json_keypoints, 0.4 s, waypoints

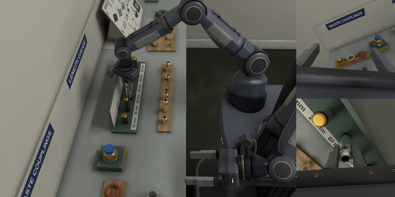R 590 -182 91, 0 0 -100, 85 -53 0, 24. L 322 342 321, 98 -7 -21, -15 -89 -43, 110. Base. Camera 373 743 1047, 9 -66 -74, -100 -8 -5
{"right": {"points": [589.4, -181.7, 211.2, 570.9, -170.0, 91.2, 608.3, -193.5, 91.2]}, "left": {"points": [204.6, 350.4, 346.3, 311.8, 284.4, 293.6, 331.6, 400.3, 349.2]}, "base": [0.0, 0.0, 0.000]}

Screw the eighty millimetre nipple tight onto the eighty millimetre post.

{"right": {"points": [589.6, -180.4, 208.1, 560.9, -176.7, 88.2, 617.6, -184.0, 88.1]}, "left": {"points": [204.9, 350.7, 345.9, 312.1, 284.7, 293.4, 331.9, 400.6, 348.9]}, "base": [0.1, 0.0, 0.000]}
